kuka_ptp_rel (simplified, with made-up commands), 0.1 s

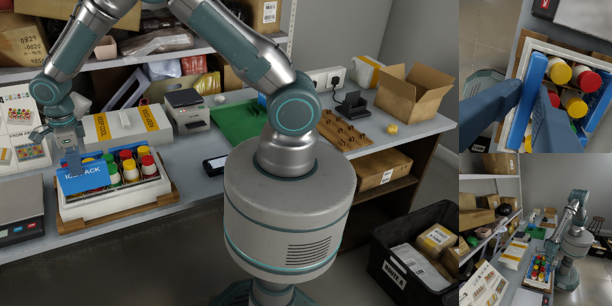R joints -73 41 97 -1 42 154, 206 556 183, 1 0 -100, 99 17 1, 19. Torso joints 241. Base. Camera -651 340 790, 79 -21 -58, -25 -97 1

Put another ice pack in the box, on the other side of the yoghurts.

PTP_REL {A1 0.02, A2 1.16, A3 -0.17, A4 -0.03, A5 -0.99, A6 0.02}
GRIP(9.7)
